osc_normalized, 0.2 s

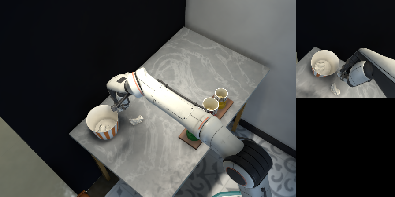R 756 -32 155, 1 0 -100, 99 -13 1, 0, tips 21 53 177, 35 72 179, 9 73 179, -14 58 81, -31 58 73. Base. Camera 179 341 1152, 42 -38 -82, -74 -66 -7

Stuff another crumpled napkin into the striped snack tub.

[0.096, 0.268, 0.068, 0.000, 0.000, 0.000, 1.00, 0.000, 0.000, 0.000, 0.000, 0.000, 0.000, 0.000, 0.000, 0.000, 0.002, 0.009, -0.003, -0.003, 0.006, -0.004, 0.000, 0.000, 0.000]
